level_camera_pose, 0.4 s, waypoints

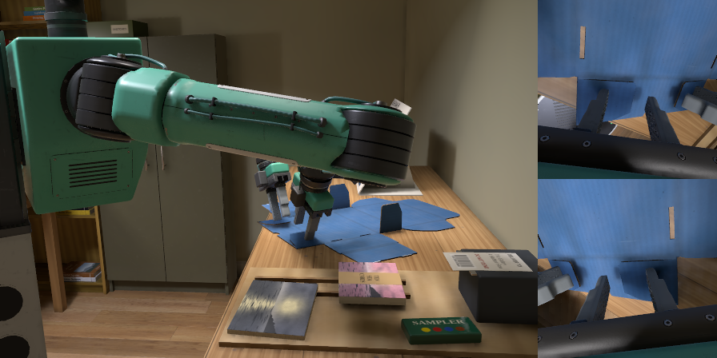R 70 362 1121, -16 91 38, 37 42 -83, 46. L 20 361 1233, 17 91 -38, 37 -42 -83, 47. Base. Camera 392, -1 21 98, 100 3 0
R518590530484591538537542417046 L505590558517591462537458417047 B500500500

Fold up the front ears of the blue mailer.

R520581526489596526539528412083 L503581564512596474539472412082
